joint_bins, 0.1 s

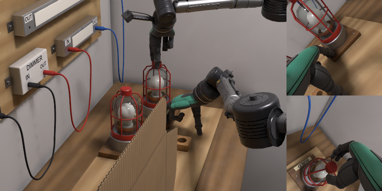R joints 103 37 -101 70 63 -95 100, 619 -320 209, 0 0 -100, 34 -94 0, 42, tips 14 18 124, 24 74 125, 6 76 125, -10 41 61, -22 40 57. L joints 74 -20 -93 51 34 -62 70, 512 -250 35, 8 -2 -100, -96 27 -8, 96, tips 15 12 123, 23 -106 124, 7 -107 125, -10 -41 67, -21 -39 60. Torso joints 310. Base. Camera 247 929 736, 28 -85 -45, -95 -31 -1

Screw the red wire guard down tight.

128 128 128 128 128 128 128 110 128 128 128 128 128 128 128 128 128 128 128 128 128 128 128 128 128 128 128 128 128 128 237 128 128 128 128 128 128 128 128 128 128 128 128 128 128 128 128 128 128 128
